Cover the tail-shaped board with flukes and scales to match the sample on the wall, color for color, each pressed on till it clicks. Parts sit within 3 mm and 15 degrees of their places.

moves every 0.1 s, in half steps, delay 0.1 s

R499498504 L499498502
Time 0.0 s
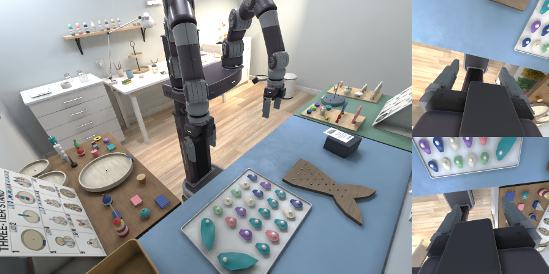C536 R486611384500600501432501427094e477499426 L566611450500600501432501427094e550500491

R499494515
R501486534
R499478557 L501498504
R499472578
R498470590
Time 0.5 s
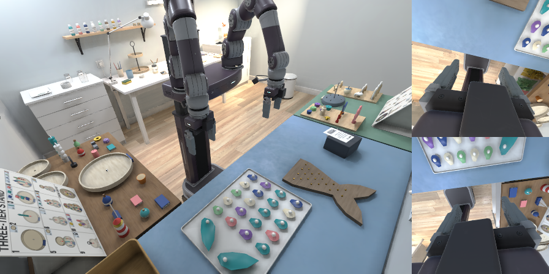C536 R486608392500600501432500427094e476495431 L566611450500600501432501427094e550500490

R498468592
R497470588
R499472584
R499476570e492472548 Le499500502
R498482550e495474526 Le499500504
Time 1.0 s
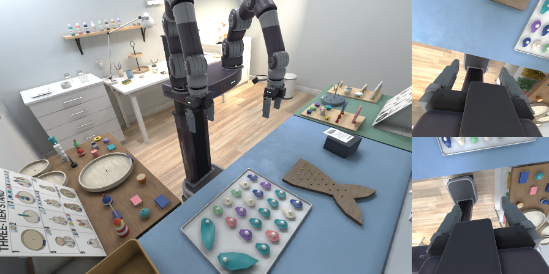C536 R486600415500600500432500427094e474486451 L566611450500600501432501427094e550500490

R498490529
hold
R501498504
hold
hold
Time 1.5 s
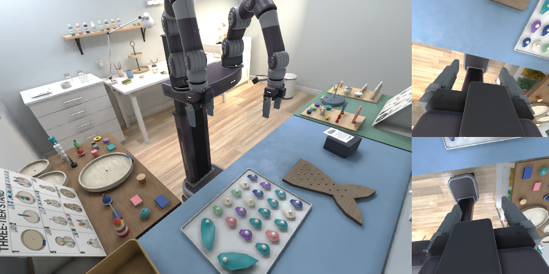C536 R486598420500600501432501427094e473482455 L566611450500600501432501427094e550501491

hold
R499498504
R498498506
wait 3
B500500497
B501499490
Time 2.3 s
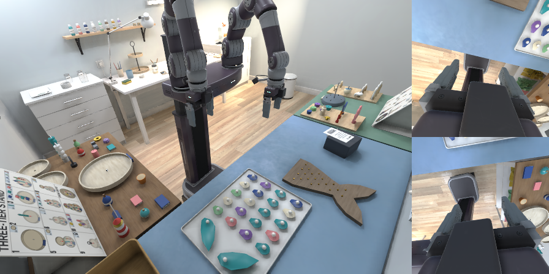C536 R486598420500600501432501427094e473482456 L566611450500600501432501427094e550501491

B502498480
R499498502 B503497469
B503495459
B504494451
B504494443
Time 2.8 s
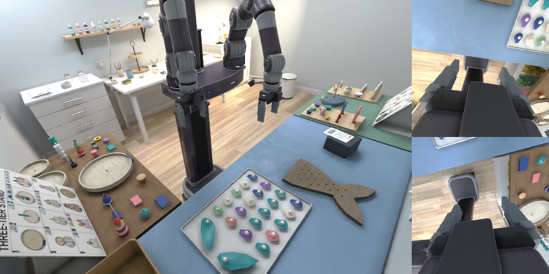C536 R475598419500600501424501435094e467482456 L558611440500600501424501435094e547501483

B505493436
B505492430
R499498502 B506492426
B506492423
B506491421
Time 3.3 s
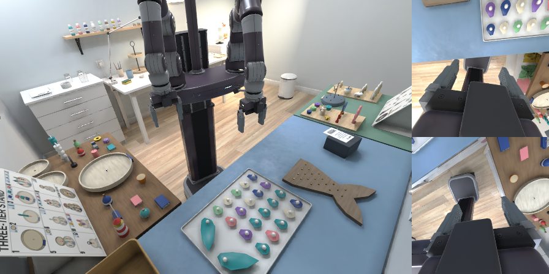C536 R449598421500600501410501457094e452482458 L535611419501600501410501456094e536501465

B506491421
B506491421
B506492424
B505492428
B505493434
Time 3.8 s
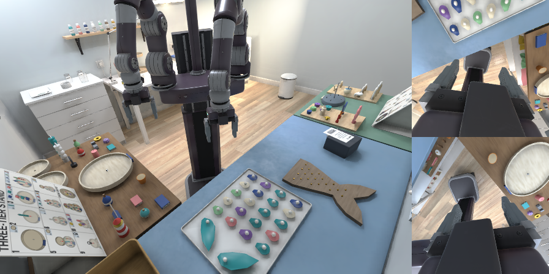C536 R421598431501600501401501485094e435482466 L502611404501600501401501485094e517501448

B505494440
B504494447
B503495456
B503496465
B502497475
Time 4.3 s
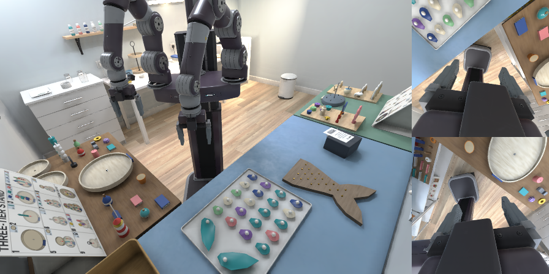C536 R404598442501600501400501505094e424482475 L479611400501600500400501505094e501501439

B501498485
B501500493
B503502490
B505504477
B509506462
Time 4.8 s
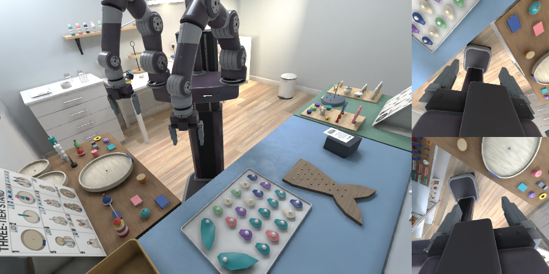C536 R401598446501600501401501511094e422482477 L473611399501600500401501511094e496501437

B512508450
B514510440
B516511433
B517511428
B517511428
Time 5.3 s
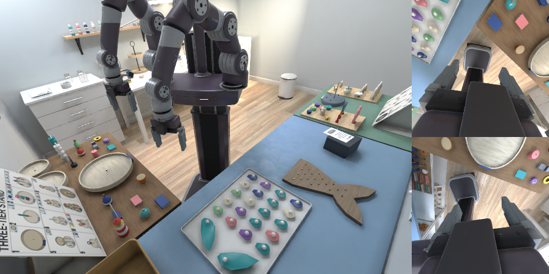C536 R395598456501600501405501532094e421482482 L454611395501600500405501532094e486501427

B516511432
B514510438
B512508447
B510506459
B506504474
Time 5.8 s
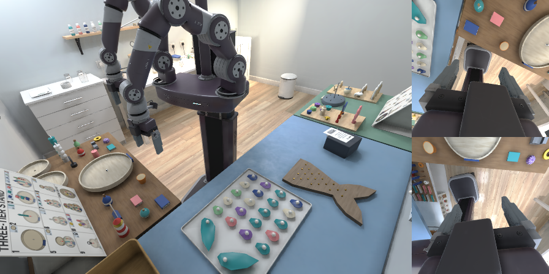C536 R390598468501600500415501553094e422482488 L434611395501600500415501553094e472501419

B502502489
hold
hold
hold
hold
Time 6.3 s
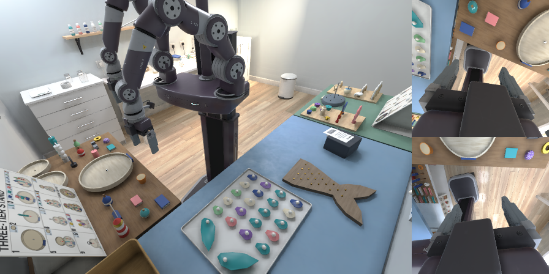C536 R390598470501600500417501556094e423482489 L432611396501600500417501556094e469501418

L503500497500500500460
L515504486500492500460
L529510472500484500460
L543516456500476500484
L554520442500470500500
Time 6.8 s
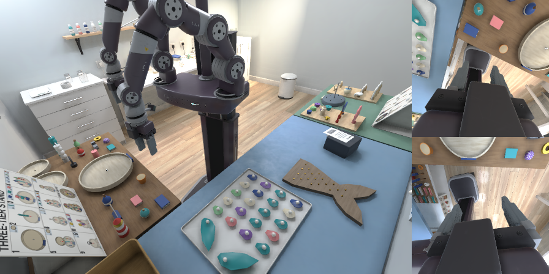C536 R390598470501600500417501556094e423482489 L435613391501600500413501549039e470501416

L562524430500468500500
L569528422498466499500
L572530419498466499500
L572530419497468501500
L574530422498468499500
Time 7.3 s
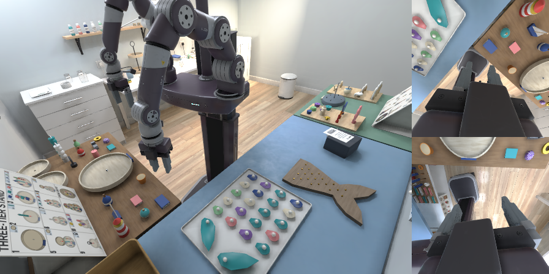C536 R390598470501600500417501556094e423482489 L452621371501600501402500520038e477506402

L574530422498466499500
L572528421498466499500
L572528419498468499500
L572530419498468499500
L570534420498466499500
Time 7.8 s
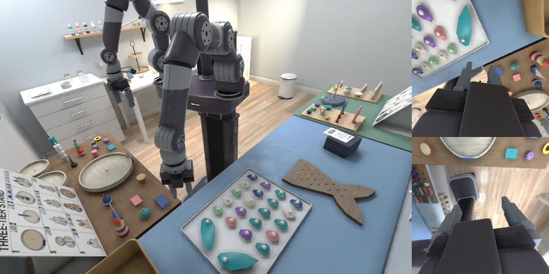C536 R390598470501600500417501556094e423482489 L471629350500600501401500489038e487514387

L569536422498466499500
L569538422496468499500
L568544426496468499500
L565548427498468499500
L558552437498468499500
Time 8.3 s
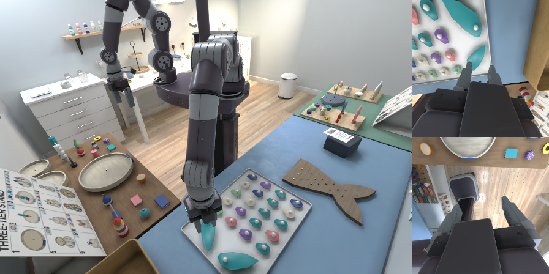C536 R390598470501600500417501556094e423482489 L489640328500600501409500459038e499529374

L548554447498466499500
L535552461496468499500
L523548476496474499500
L513536487498480499500
L503524497498484499500
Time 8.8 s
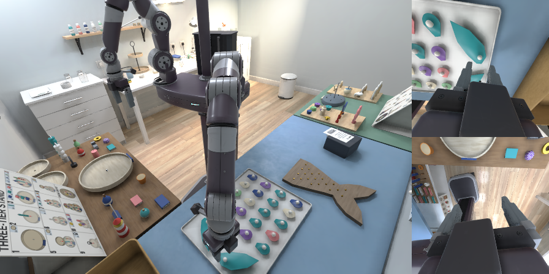C536 R390598470501600500417501556094e423482489 L499654317500600501424501435038e506549367

L500512500
hold
hold
hold
hold
L503516503500498500500
